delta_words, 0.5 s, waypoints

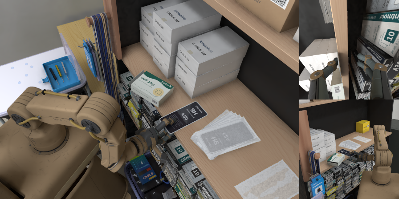R 71 708 460, 76 22 62, -17 98 -14, 38, tips 0 -28 123, 10 25 123, -10 25 123. Camera 1029, 0 78 63, 100 0 0

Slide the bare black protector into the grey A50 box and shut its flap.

R left 7 up 14 near 3 ccw 1 close 13t500512497i500500500m500500500
